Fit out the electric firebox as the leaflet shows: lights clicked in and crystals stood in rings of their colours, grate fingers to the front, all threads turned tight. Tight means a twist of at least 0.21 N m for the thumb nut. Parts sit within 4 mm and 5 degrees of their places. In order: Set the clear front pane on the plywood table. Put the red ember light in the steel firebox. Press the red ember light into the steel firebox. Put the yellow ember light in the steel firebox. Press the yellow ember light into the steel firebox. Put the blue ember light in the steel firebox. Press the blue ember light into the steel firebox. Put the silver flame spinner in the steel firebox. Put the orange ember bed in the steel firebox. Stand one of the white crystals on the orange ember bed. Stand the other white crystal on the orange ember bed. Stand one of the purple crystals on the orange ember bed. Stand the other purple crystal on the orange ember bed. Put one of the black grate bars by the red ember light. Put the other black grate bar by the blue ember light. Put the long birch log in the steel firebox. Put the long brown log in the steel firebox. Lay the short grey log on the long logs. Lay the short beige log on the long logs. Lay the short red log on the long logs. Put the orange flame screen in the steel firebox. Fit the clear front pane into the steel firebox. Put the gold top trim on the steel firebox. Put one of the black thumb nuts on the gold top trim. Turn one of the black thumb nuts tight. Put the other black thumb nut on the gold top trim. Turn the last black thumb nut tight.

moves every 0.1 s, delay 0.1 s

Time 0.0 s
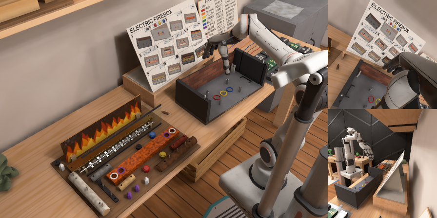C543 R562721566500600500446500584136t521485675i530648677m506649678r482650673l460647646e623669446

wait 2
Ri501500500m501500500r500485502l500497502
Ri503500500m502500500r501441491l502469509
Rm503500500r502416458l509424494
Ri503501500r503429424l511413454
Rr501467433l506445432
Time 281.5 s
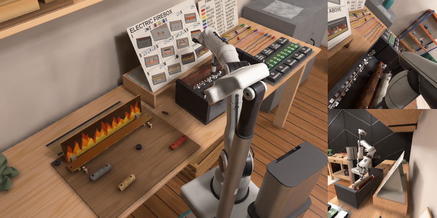C543 R580760603508599491575500566084t521492677i522634680m509562605r486557592l469557582e566677482

Rt500493499i509513497m499553566r500500501
Ri509511497m501582553r500500502l501499501
Rt500497499m502572525l501499501
Rm502534503
Ri501504499m501512500
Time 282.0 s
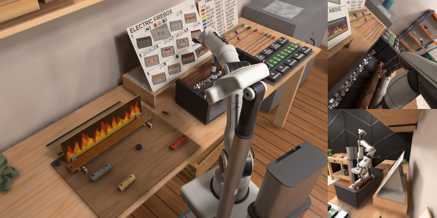C543 R580760603508599491575500566135t521485675i533645678m508637679r486557594l470556584e566677482

Rm500504500
hold
hold
hold
hold
R498483497t500505501i500497501m500499500
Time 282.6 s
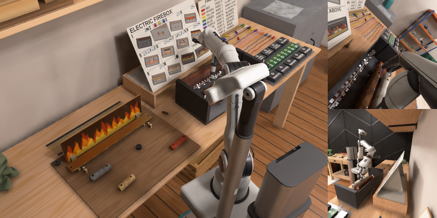C543 R580760603508599491575500566136t521485675i534648677m509649678r486557594l470556584e566677482

R495468494500498500500t500512502i500491501m500493500
R484462484501495500500t500516501i500486501m500488500
R473468473501492500500t500513500i500489500m500488500
R466480466500490500500t500510500i500490500m500488500
R462491463500488501500t500511500i500489500m500488500
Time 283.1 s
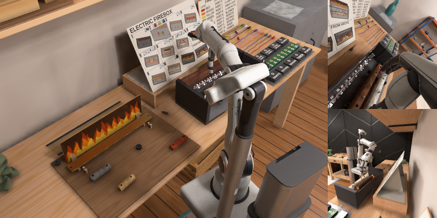C543 R571745595509599494569498573112t521502677i534634678m509637678r486557594l470556584e566673473

R459499461500487501500t500514500i500489500m500488500
R460503461500488501500t500512500i500490500m500488500
R460506461499488502500t500510500i500489500m500488500
R461507462499488502500t500509500i500489500m500488500
R461507462500488502500t500509500i500489500m500488500
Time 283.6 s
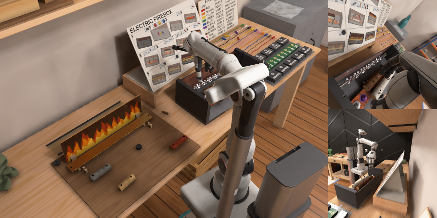C543 R550746574510599497550498587076t521519677i534616678m509617678r486557594l470556584e569668452

R460507461500488502500t500509500i500488500m500488500
R461507462499488502500t500509500i500487500m500488500
R460507462499487502500t500509500i500487500m500488500
R461507462499488502500t500509500i500493500m500495500
R461507462499488502500t500503500i500496500m500495500
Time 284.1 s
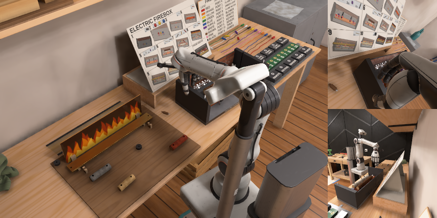C543 R528750554509600501528497596043t521533677i534597679m508598678r486557594l470556584e576668438

R460507462499488502500t500503500
R460507462498487502500t500502499i500497499r500501499
R460507462498487502500t501511497i499494498m500495498r500501497l500500498
R460507463499488502500t500502500i500499500m500499500r500501500l500499500
R460507462499488502500t501506499i500498500m500497499r500500498l500500499
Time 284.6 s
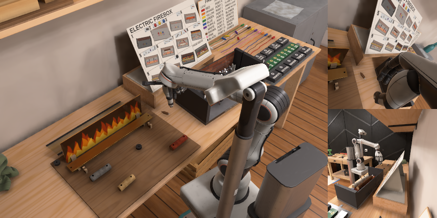C543 R506754533507600503505497600029t522542675i533591677m508593677r486557592l470556583e583669434

R461506463498487502500t501509498i500496499m500496499r500500496l501501496
R461506463498487503500t500497501i500502500m500502501r500500501l500500501
R461507463498488503500
R461507463498488502500r500500503l500500503
R460506464499488502500r500500501l500500501
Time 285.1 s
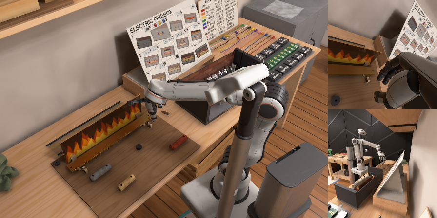C543 R485757512505600504482497598032t521540676i533593678m508594678r486557593l470555584e585669438

R460507463499487502500
R460507462498487502500
R460507463498487502500
R460506463498487502500
R460507462498488502500
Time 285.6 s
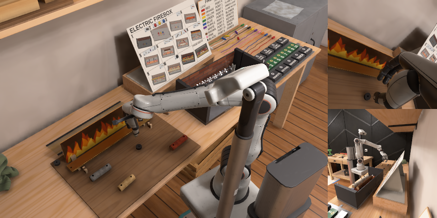C543 R461761490502600505458497590034t521539677i533594678m508595678r486557594l469555585e575668443

R460507463498488502500
R461508464498487502500
R461510463498487502500
R463514465498488503500
R464519467499489503500
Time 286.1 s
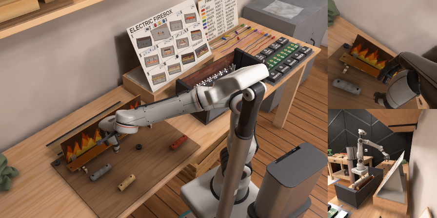C543 R441766471500600503440497580034t521539677i533594678m508595678r486557594l469555585e564668444

R470526472499491502500
R476533477499492502500
R487532488498495502500
R495528495
R499515500
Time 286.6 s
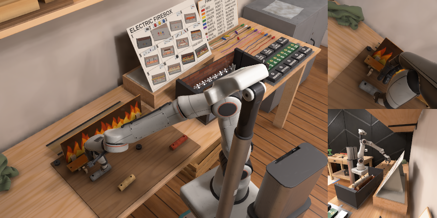C543 R429781459499600502429498571034t521539677i533594678m508595678r486557594l469555585e549671443

hold
R501500500
hold
R501501500
R500508502499500499500
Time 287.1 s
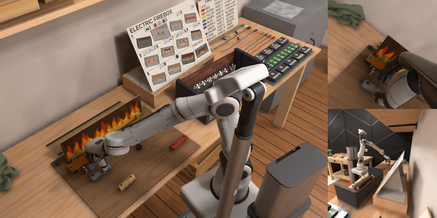C543 R428784459498600502429497571034t521539677i533594678m508595678r486557594l469555585e547671443

R500516503498499498500
R500517502498499499500
R501513501
R501511501
R501509501
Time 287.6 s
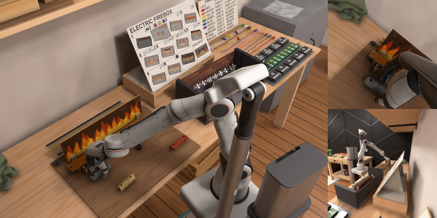C543 R428791460500600499429501570034t521539677i533594678m508595678r486557594l469555585e544672443

R501505500500500500500
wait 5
R501499501
hold
R501499501
hold
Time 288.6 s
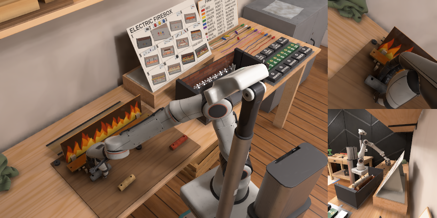C543 R428793460500600499429501570034t521539677i533594678m508595678r486557594l469555585e542673443

hold
Rt500506500i500496500m500494500
hold
Ri500496500m500494500
Rt499500500i500496500m500498500
Rt500501499i500501500
Rt501514496i499495498m500493497r500500498l501500498
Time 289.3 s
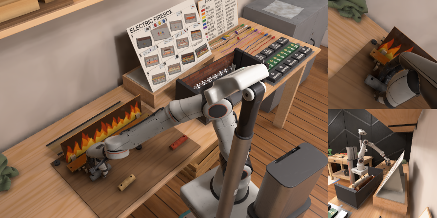C543 R428793460500600499429501570026t521543677i534590678m508590679r486557594l469555585e542673443

Rt503529491i498489496m500487494r500500496l501501496
Rt504537486i498482494m499482491
R501496500m499482492r500500496l501501496
R501490500r500500496l501501497
R502482502t503534487r500500496l501501497
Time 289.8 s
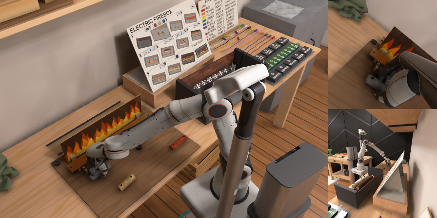C543 R428793460500600499429501570022t522546676i534589677m508589678r486557589l470556580e542673443

R505475504r499501496l500501497
R511470509500498500500r499501496l500501497
R520465517500497500500
R529467524500496500500r500501496l500501497
R534472529500495499500
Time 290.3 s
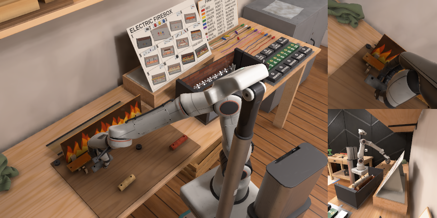C543 R433779464500600499427500569022t522546676i534589677m509589678r486558583l470558575e554670444

R537479532500495499500
R539484533500494499500r500502498l500501499
R539487533500494499500
R540488535500494499500
R541489535500495499500
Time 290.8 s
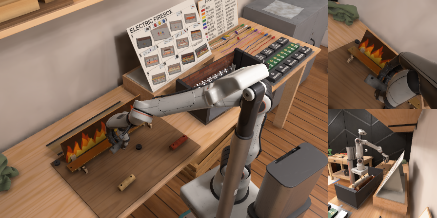C543 R452768481500600499420500560022t522546676i534589677m509589678r486560580l469560573e576668443

R540490534501495499500
R540490534501494499500
R540490534500494499500
R541490535500494499500
R540490535501494499500
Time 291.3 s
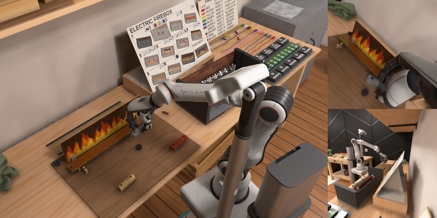C543 R474763500500600499414501551022t522546676i534589677m509589678r486560580l469560573e588670433

R541490536501494499500
R540490535500494498500
R541490535500494498500
R540491534500494498500
R541490535500494498500
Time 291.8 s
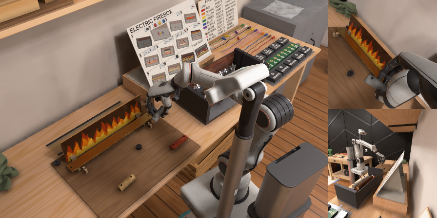C543 R495758519499600499409500541022t522546676i534589677m509589678r486560580l469560573e583670427

R539491534500494498500
R539491534500494498500
R540491534500494498500
R540491534500494498500
R540491535499494498500
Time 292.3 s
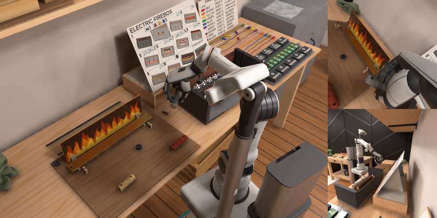C543 R517752538499600500405499531022t522546676i534589677m509589678r486560580l469560573e574668435

R541491535499494497500
R540492534499494497500
R540491535500494498500
R539491534499494498500
R540492534499494498500
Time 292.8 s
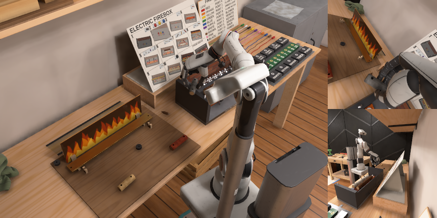C543 R538746557500600500402500519022t522546676i534589677m509589678r486560580l469560573e571668454

R540494534499494498500
R540498534500494498500
R540504534500494498500
R536515531499495499500
R529527525499496499500
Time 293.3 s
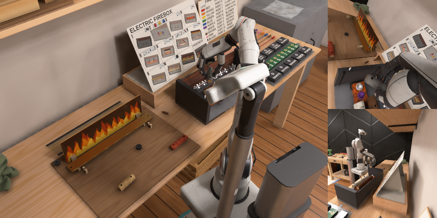C543 R560744576501600500400501508022t522546676i534589677m509589678r486560580l469560573e577675477

R520532517500497498500
R511530509500498498500
R504525503
R500523500
R499516499
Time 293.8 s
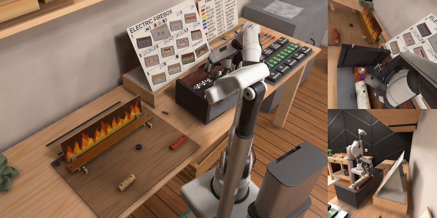C543 R570758585501600499400501503022t522546676i534589677m509589678r486560580l469560573e581681490

R499507498
hold
R500499499
hold
hold
hold
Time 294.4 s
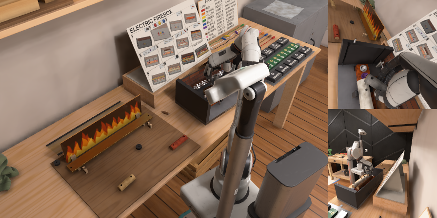C543 R570763585502600499400502503022t522546676i534589677m509589678r486560580l469560573e581681490

R499499498
hold
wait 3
R500501498500499501500
R500502498499499502500
R500503498
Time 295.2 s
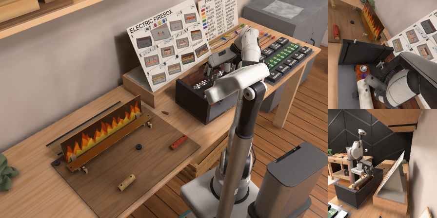C543 R570763585501600499400501502022t522546676i534589677m509589678r486560580l469560573e581681490

R500503498
R500503498
R500503499
R500503499
R500503499
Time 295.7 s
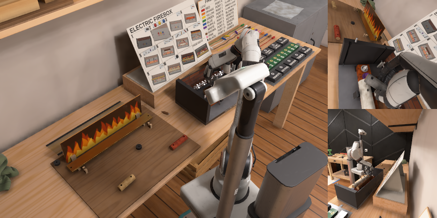C543 R570765584500600498400500502022t522546676i534589677m509589678r486560580l469560573e581682491

R500504499
R500505499
R500504499
R500504499
R500504499
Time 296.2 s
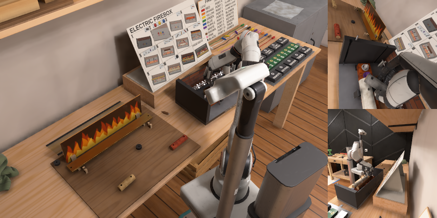C543 R570768584500600498400500502022t522546676i534589677m509589678r486560580l469560573e581682492

R500503499
R500502499
R500502498
R500502498
hold
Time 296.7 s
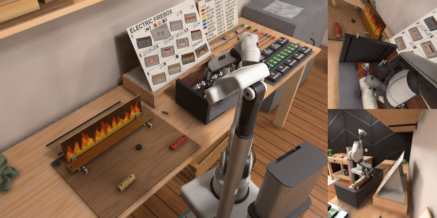C543 R570770584500600498400500502022t522546676i534589677m509589678r486560580l469560573e582683492

hold
Rt502526491i498487496m499486494r499501500
Rt501509498i499495499m500495499r500501500
Rt500499500i500501500m500501500r500499500
Rt500499500i500501500m500501500r500499500
R500500499t500499500i500502500m500502500
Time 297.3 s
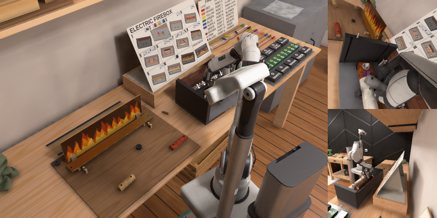C543 R570770584500600498400500502025t521544676i534590678m509590678r486560580l469560573e582683492

Rt500499500i500502500m500502500
Rt500494500i500505500m500505500r500500502l500499502
Rt500493500i500505500m500506500r500497504l500500504
Rt500493500i500503500m500504500r500498508l500498505
Rt500495500m500501500r500499506l501497508
R500498499i500499500r500500504
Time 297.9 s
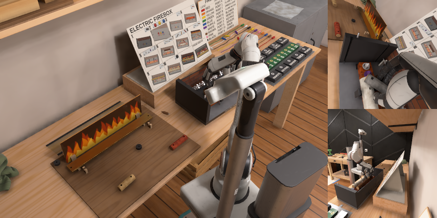C543 R570770584500600498400500502038t521537676i534596678m509596678r486557586l469558577e582683492

R500491499r500500503l501499503
R499481499t500502500r500500503l501500502
R496469498r500500503l501500502
R490461497500502500500r500500503
R478459494500505500500r500500503l500499502
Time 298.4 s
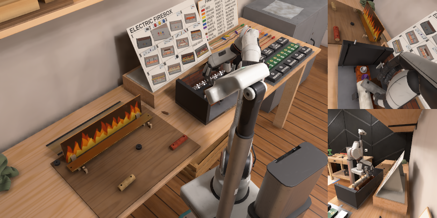C543 R569761584500600498400500502038t521536676i534595678m509596678r486557591l470556583e581682490

R465463491500508500500
R455474488500510500500
R449485488500511500500
R448495487501511500500
R447502486501512501500
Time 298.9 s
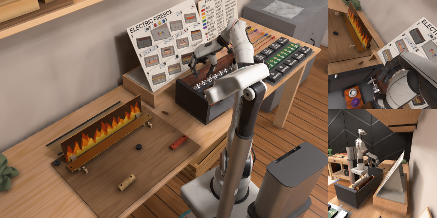C543 R547747579501600498402501520037t521537676i534595678m509596678r486557594l469555585e574675478

R448504484501512501500
R448505481501511501500
R451505477502510501500
R452506474502510501500
R454505470501509501500
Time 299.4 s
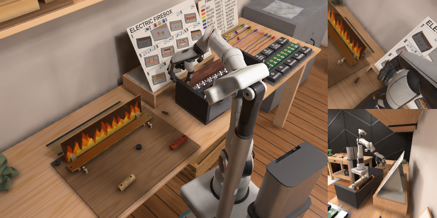C543 R518750569501600498408502540037t521537676i534595678m509596678r486557594l469555585e568670463

R455506467501508501500
R458506463501508501500
R461506460501507501500
R463506458501506501500
R465506457501505501500
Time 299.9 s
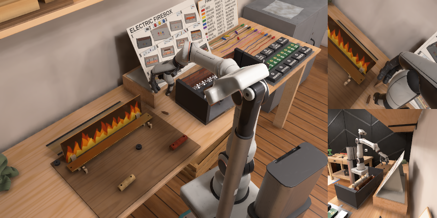C543 R495753549501600499416501554037t521537676i534595678m509596678r486557594l469555585e570668448

R467505457500505501500
R468505457500505501500
R469505455500504501500
R472505453499503501500
R475505451499503501500
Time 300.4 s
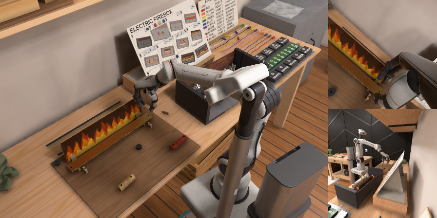C543 R477756525501600500421500561037t521537676i534595678m509596678r486557594l469555585e577668439

R478505451499503501500
R480505449499502501500
R483505448499502500500
R487505446
R490505447499500501500
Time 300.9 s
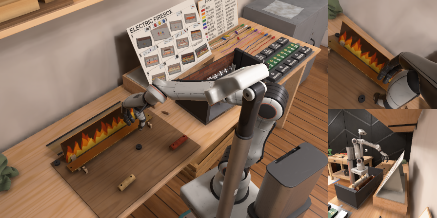C543 R466759497501600501424500565037t521537676i534595678m509596678r486557594l469555585e584669438

R492505447
R493505446
R493507447
R493509447498500500500
R494516449
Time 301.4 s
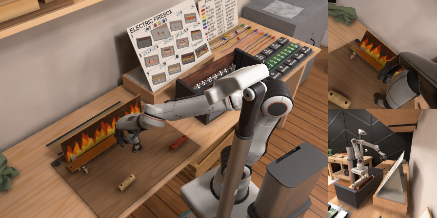C543 R461762468499600502424498565037t521537676i534595678m509596678r486557594l469555585e590670442

R495523452
R496532461
R497536472
R499535486498500500500
R500530495
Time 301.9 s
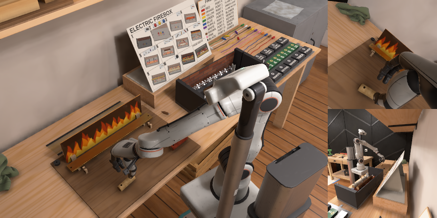C543 R459777446499600502424498565037t521537676i534595678m509596678r486557594l469555585e580668446

R501516500
hold
hold
hold
R500499500
hold
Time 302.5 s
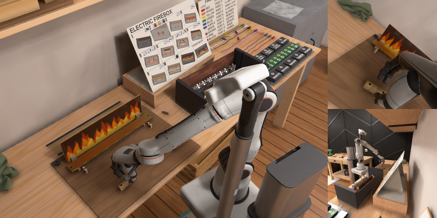C543 R459784446499600500424499565037t521537676i534595678m509596678r486557594l469555585e576668445

R501502501t500501500m500499499
R500507502499500499500t501508499i499497500m500495499r500500498l501501498
R500510502t500501500i499500500m500499500r499500500l501500499
R500510501499500499500t501508498i499496499m500496499r500500498l501501498
R501510501t499497501i500501501m500502501r500500501l500500501
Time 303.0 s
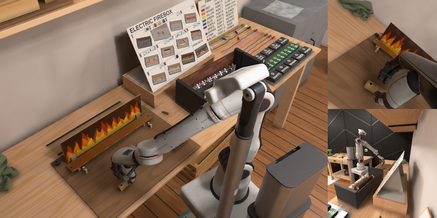C543 R458786446500600499424501565031t522541676i533594678m509593677r486557593l470556584e573668444

R500510501i501501501
R501511501
R501511501m500501500
R501508501
hold
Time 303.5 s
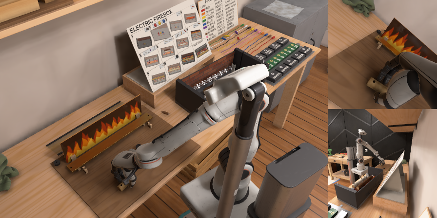C543 R458792446501600499424502565034t521539677i534594678m509595678r486557593l470556585e569668444

hold
R501499500
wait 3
R501499501
R501499502
hold
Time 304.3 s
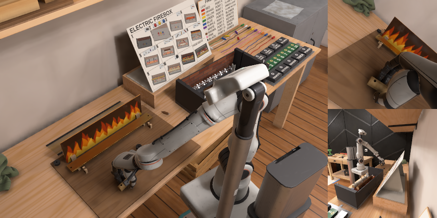C543 R458793446501600499424501565035t521539677i534594678m509595678r486557593l470556585e569668444

hold
R501500500
Rt500504500i500496500m500497500
Rt500506500i500493500m500495500
Rt500506500m500495500
Rt500505500i500493500m500495500
